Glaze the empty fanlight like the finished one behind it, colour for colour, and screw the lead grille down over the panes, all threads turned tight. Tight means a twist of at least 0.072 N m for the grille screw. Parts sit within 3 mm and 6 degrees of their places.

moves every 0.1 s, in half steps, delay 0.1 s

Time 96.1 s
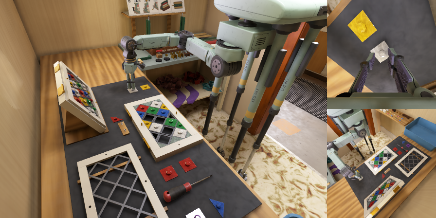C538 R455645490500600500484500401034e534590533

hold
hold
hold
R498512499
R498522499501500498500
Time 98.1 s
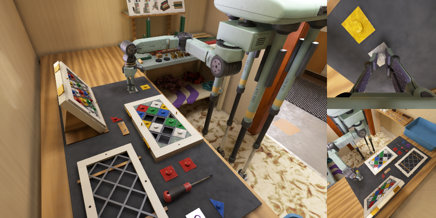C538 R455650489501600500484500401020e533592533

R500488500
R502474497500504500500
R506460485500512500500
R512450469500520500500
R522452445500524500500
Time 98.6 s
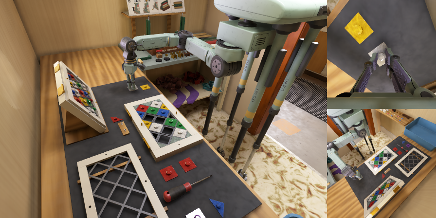C538 R455644487500600500478500402020e533590533

R530464423500524500500e483484490
R535478410500524500500
R537488406501524498500
R539494405498524499500
R539498407498524499500
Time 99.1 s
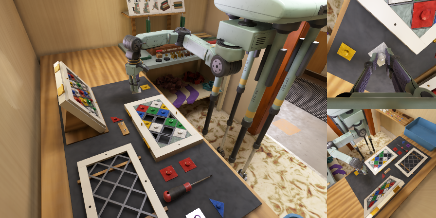C538 R464636465500600501457501410020e528584529

R539500407498524499500
R539500405500526500500
R536500405500526500500
R536502408498524499500
R536504408498524499500
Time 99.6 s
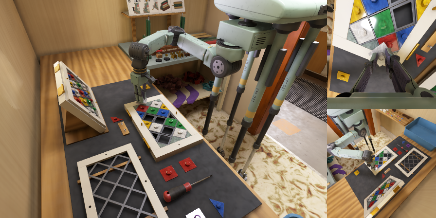C538 R474636440500600501437501422020e517581520

R538504409500524500500
R533506420500524500500
R526512435497524500500
R519516457497518500500
R510518475498512499500
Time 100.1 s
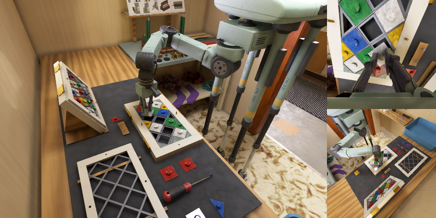C538 R483639419500600501422500437020e506578507

R504514491
R500508497
R500504500
hold
hold
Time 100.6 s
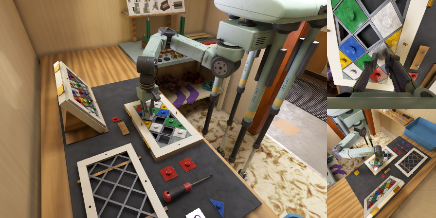C538 R484641417501600500420501440020e504579505

hold
R500502500500502503500
R502504501
R502508501
R502510501
R500508500
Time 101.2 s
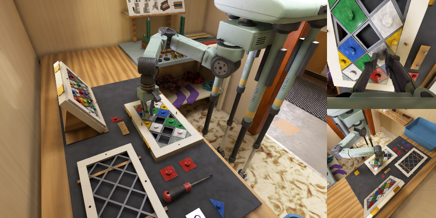C538 R484642417499600500419500441020e504579505

R500504500
R500502500
hold
hold
hold
R500500500500500500510
R500500500500500500509
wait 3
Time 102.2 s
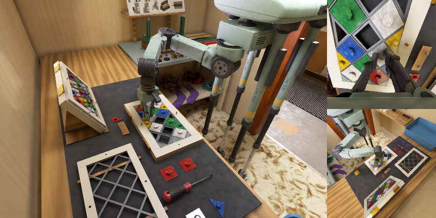C538 R484643417499600500419500441020e504580505

hold
hold
hold
R500494500
R500482500
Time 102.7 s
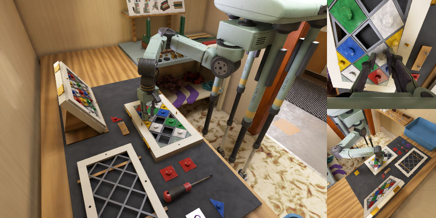C538 R484643417500600500419500441029e504580505

R487474501
R464472502
R439478503498500499500
R422486506
R414494507
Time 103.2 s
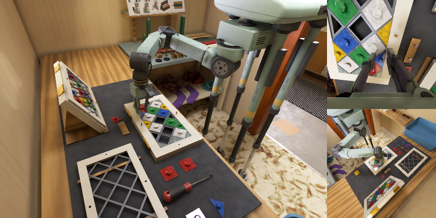C538 R474637418500600500419500441029e503578504

R412498506
R413502504
R410508505
R418516505
R428526505
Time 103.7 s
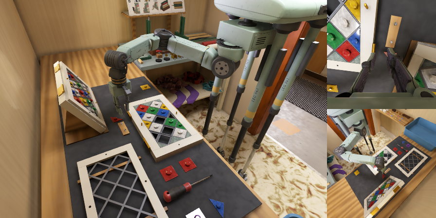C538 R451638419501600500419500441029e499579497

R448530504
R474530501
R491524499
R498514499
R500508500
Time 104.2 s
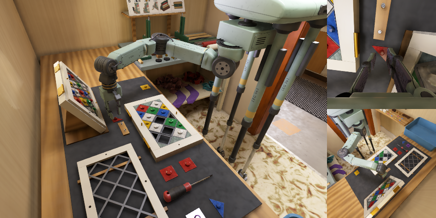C538 R442645420500600500419500441029e496583493

hold
hold
hold
R498510499
R500520497
R500522497
